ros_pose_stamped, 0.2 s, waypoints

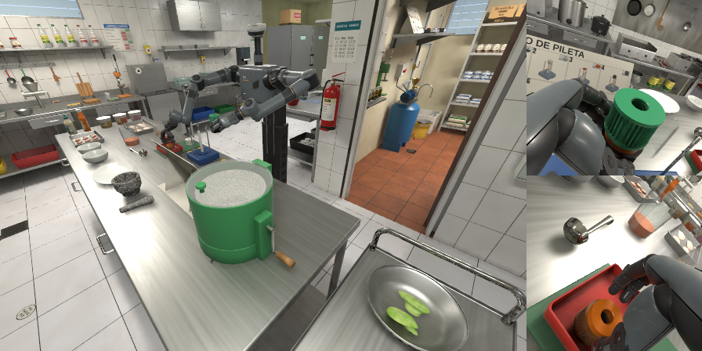R 687 -275 80, -1 1 -100, 35 -94 -1, 59, tips 17 10 124, 27 85 125, 6 85 125, -13 40 67. L 585 201 274, 15 -80 -58, -98 -18 0, 49, tips 16 -13 123, 26 -78 125, 6 -78 125, -14 -43 56. Base. Camera 1233 1224 656, -60 -62 -51, -70 71 -3
right_pose: {position: {x: 0.6868, y: -0.2753, z: 0.0798}, orientation: {x: -0.984, y: -0.176, z: 0.006, w: 0.004}}
right_gripper: {position: 0.0585}
right_thumb: {thumb_x: 0.0166, thumb_y: 0.0096, thumb_z: 0.1237}
right_index: {index_x: 0.0270, index_y: 0.0846, index_z: 0.1246}
right_middle: {middle_x: 0.0056, middle_y: 0.0846, middle_z: 0.1247}
right_ring: {ring_x: -0.0131, ring_y: 0.0400, ring_z: 0.0665}
left_pose: {position: {x: 0.5853, y: 0.2012, z: 0.2737}, orientation: {x: 0.684, y: -0.566, z: 0.353, w: 0.295}}
left_gripper: {position: 0.0490}
left_thumb: {thumb_x: 0.0160, thumb_y: -0.0125, thumb_z: 0.1233}
left_index: {index_x: 0.0264, index_y: -0.0785, index_z: 0.1251}
left_middle: {middle_x: 0.0056, middle_y: -0.0776, middle_z: 0.1250}
left_ring: {ring_x: -0.0136, ring_y: -0.0432, ring_z: 0.0561}
base: {forward: 0.0000, left: 0.0000, turn_left: 0.000}

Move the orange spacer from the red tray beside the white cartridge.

right_pose: {position: {x: 0.6875, y: -0.2761, z: 0.0687}, orientation: {x: -0.984, y: -0.176, z: 0.004, w: 0.004}}
right_gripper: {position: 0.0600}
right_thumb: {thumb_x: 0.0166, thumb_y: 0.0081, thumb_z: 0.1236}
right_index: {index_x: 0.0271, index_y: 0.0847, index_z: 0.1246}
right_middle: {middle_x: 0.0056, middle_y: 0.0847, middle_z: 0.1247}
right_ring: {ring_x: -0.0132, ring_y: 0.0400, ring_z: 0.0666}
left_pose: {position: {x: 0.5848, y: 0.2007, z: 0.2744}, orientation: {x: 0.683, y: -0.567, z: 0.353, w: 0.295}}
left_gripper: {position: 0.0340}
left_thumb: {thumb_x: 0.0180, thumb_y: -0.0334, thumb_z: 0.1204}
left_index: {index_x: 0.0264, index_y: -0.0675, index_z: 0.1238}
left_middle: {middle_x: 0.0046, middle_y: -0.0664, middle_z: 0.1220}
left_ring: {ring_x: -0.0134, ring_y: -0.0428, ring_z: 0.0565}
